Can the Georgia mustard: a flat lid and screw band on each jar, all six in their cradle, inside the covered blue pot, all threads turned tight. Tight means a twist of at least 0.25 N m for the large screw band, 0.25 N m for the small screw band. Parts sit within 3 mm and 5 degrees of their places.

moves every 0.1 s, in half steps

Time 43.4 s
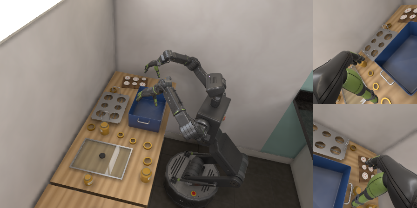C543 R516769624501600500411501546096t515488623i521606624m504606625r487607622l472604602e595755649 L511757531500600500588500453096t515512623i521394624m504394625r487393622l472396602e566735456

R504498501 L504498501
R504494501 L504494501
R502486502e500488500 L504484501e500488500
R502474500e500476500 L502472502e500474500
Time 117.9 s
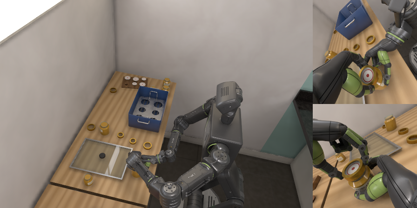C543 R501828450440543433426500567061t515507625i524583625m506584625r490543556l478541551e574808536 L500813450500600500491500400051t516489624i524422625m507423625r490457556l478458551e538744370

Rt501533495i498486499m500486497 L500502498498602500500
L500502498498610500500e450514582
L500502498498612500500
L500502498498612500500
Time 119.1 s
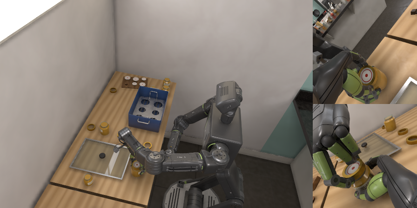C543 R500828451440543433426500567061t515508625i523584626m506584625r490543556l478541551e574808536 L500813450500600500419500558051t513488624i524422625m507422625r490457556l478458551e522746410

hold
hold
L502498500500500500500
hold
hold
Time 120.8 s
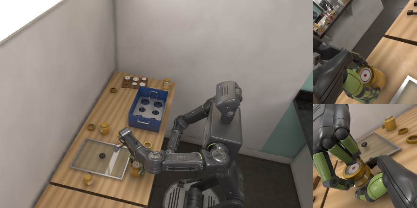C543 R500828450440543433426500567061t515508624i524584625m507584625r490543556l478541551e574807536 L499814450500600500417500555065t515495624i524415626m506415626r490458557l478459551e522746410

L502496502502434502500t500502500i500496500r500503505l501503504
L504498499500406502500t500499500m500499500r500501506l501501505e505508458
L504498499500394500500t500498500
Rt502531495m499484497 L504498499500392500500r500499503l501500503
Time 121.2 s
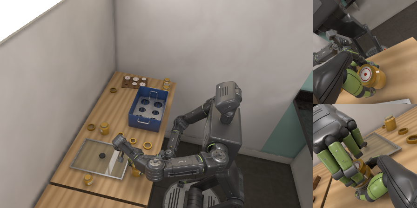C543 R500828450440543433426500567061t514508624i524584625m507584625r490543556l478541551e573808536 L499814450500600500400500491068t515495624i524412625m506412626r490459563l478461557e523748402

L504498499500392502500r500500502l500500502e522502420
L502498502500392502500r500500502l500500502
L502496502502392502500
L504498501502392502500e544490409
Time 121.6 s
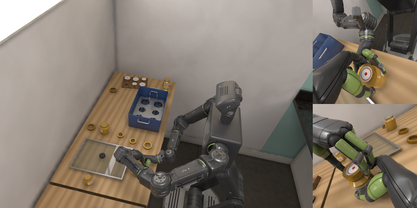C543 R500828450440543433425500567061t515508624i523584625m506584625r490543556l478541551e574807536 L499814450500600499437499422067t515494624i524413626m506412626r490459565l478461559e529748383

L504496501502392502500
L503496503500394502500
L503498503500408502500e535472454
L503498503502424502500e525458472
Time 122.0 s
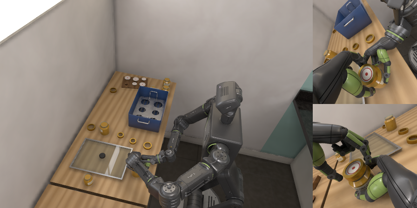C543 R500828450440543433425500567061t515508624i523584625m506584625r490543556l478541551e574807536 L499814450500600499504499400067t515494624i524413626m506412626r490459565l478461559e538743369

L502498502500430502500
L504496501500436500500
L505496503502444500500e507478496
L505498503500448500500e508506488
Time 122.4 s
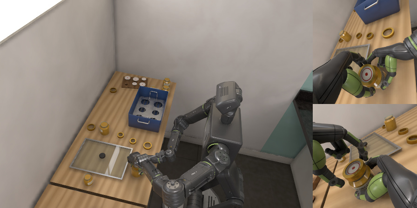C543 R500828450440543433426500567061t515508624i523584625m506584625r490543556l478541551e574808536 L499814450500600500547500412067t515494624i524413626m506412626r490459565l478461559e541735367

L505498503500446500500e506528489
L502498502500438500500e502540491
L500498502500428500500
L498494502500418502500
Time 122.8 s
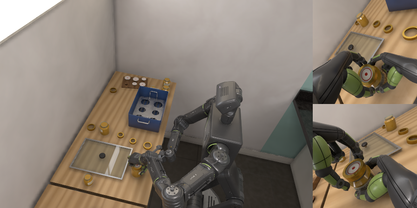C543 R500828450440543433426500567061t515508624i523584625m506584625r490543556l478541551e574808536 L500814450501600500582500443067t515494624i524413626m506412626r490459565l478461559e541742366

L500496502498406502500
L500498502498398502500e452516563
L501498504500394502500
L501496504500400502500e450512582
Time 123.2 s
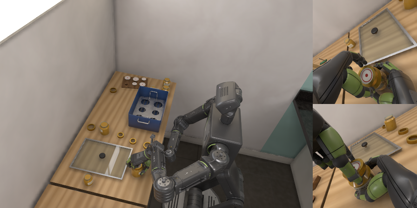C543 R500828450440543433426500567061t515508624i523584625m506584625r490543556l478541551e574808536 L499814450499600501599500514067t515494624i524413626m506412626r490459565l478461559e533746377

L502496502498424500500
L502498502498452500500
L504500501498478500500
hold
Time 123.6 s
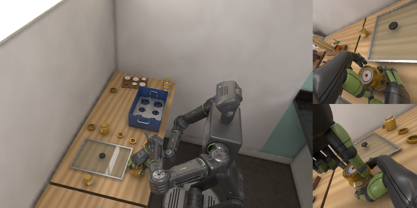C543 R500828450440543433426500567061t515508624i523584625m506584625r490543556l478541551e574807536 L499814450499600500590501543067t515494624i524413626m506412626r490459565l478461559e528748387

hold
L502498502500500498500
hold
hold
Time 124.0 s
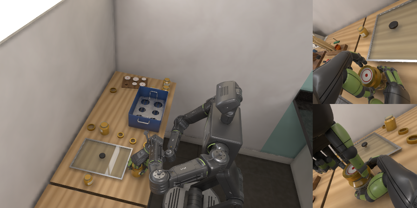C543 R500828450440543433426500567061t515508624i523584625m506584625r490543556l478541551e574807536 L499814450500600500590500543067t515494624i524413626m506412626r490459565l478461559e528748387

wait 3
L503496503
hold
hold
L502498502
hold
Lt500488500i500511500m500512500
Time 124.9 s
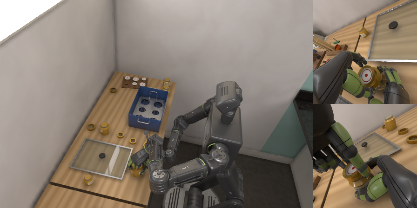C543 R500828450440543433426500567061t515508624i523584625m506584625r490543556l478541551e574807536 L499814450500600500590500543066t515494624i524413626m506412626r490459565l478461559e528747387

Li500512500
Lt500489500i500511500m500512500
Lt500495500i499500500m500502499
L502498502500510500500t501483498i499505499m500507497r500500498l501500498
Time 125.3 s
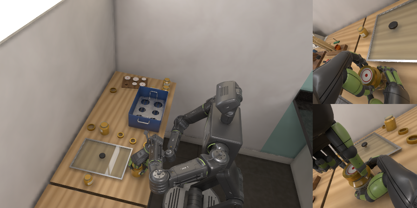C543 R500828450440543433426500567061t515508624i523584625m506584625r490543556l478541551e574807536 L499814451500600500591500542054t515489625i524420626m506420626r490459565l478461559e528747387

L502498502500532500500t502471495i499511498m500512496r500500497
Rt503532495i499485499 L502498500500556500500t502469494i499513498m500514496l501500497e524486450
L502498500500578500500t502468493i499515498m500516496r500500497
L502498500500594500500t501468493r500500497l501500498
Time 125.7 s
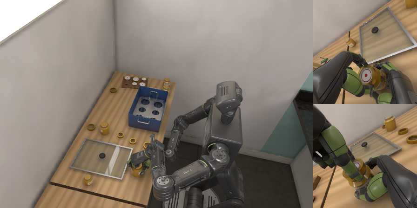C543 R500828450440543433426500567061t515508624i524584626m506584625r490543556l478541551e574807536 L500814451500600500600500498052t516487625i524421625m506421625r490459562l479461556e532745378

L502500500500602500500l501499498e550484428
L502500502500598500500r500500497l500500498
L502500502502586500500e530474467
L502500502502576500500r500499497l500500498
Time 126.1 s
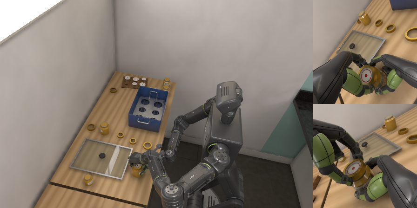C543 R501828450440543433426500567061t516508624i524584626m506584625r490543556l478541551e574808536 L500814450500600500577500436052t516487625i524421625m506421625r490459559l479461554e541741367

L500500500500568500500
L500500500500562500500
L500500500500558500500r500499498l500499499e495484507
L500500500500556500500
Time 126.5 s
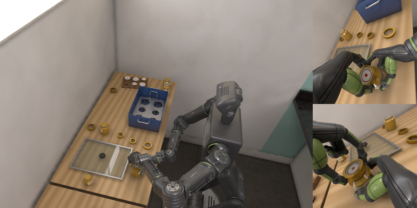C543 R500828450440543433426500567061t516508624i524584626m506584625r490543556l478541551e574808536 L500814450500600499541500409052t516487625i524421626m506421625r490458557l478460552e541737366

L500500500500560500500
L502500500500566500500t500469493r499499499l500499499
L502500500500568500500
L502500502500578498500e469530537
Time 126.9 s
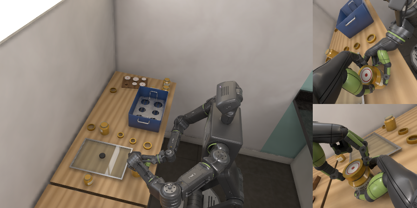C543 R500828450440543433426500567061t516508624i524584626m506584625r490543556l478541551e574807536 L500814450499600500494500400052t516487625i524421626m506420625r490457556l478458551e539743368

L500500502500594498500
Rt500532495i499485498m500485497 L500500502500604498500
L502500502500608500500e451516584
L502500502498602500500
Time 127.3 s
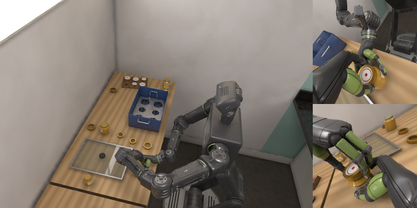C543 R500828450440543433426500567061t516508624i524584625m506584625r490543556l478541551e574807536 L500814450499600501428500431052t516487625i524421626m506420625r490457556l478458551e530748382

L500498502498590500500
L500498502498570498500
L500498502498550498500t499469493i498516497e486496548
L502498500498538500500
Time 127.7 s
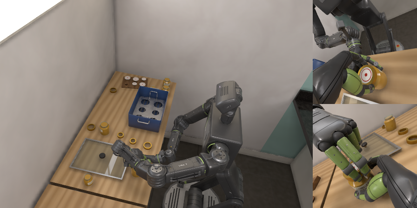C543 R500828450440543433426500567061t516508624i524584625m506584625r490543556l478541551e574807536 L500814450500600501404500471052t516487625i524421626m506420625r490457556l478458551e525749395

L502498500498534500500
L502498502498534500500
L501496504498534500500
L500496502498534500500
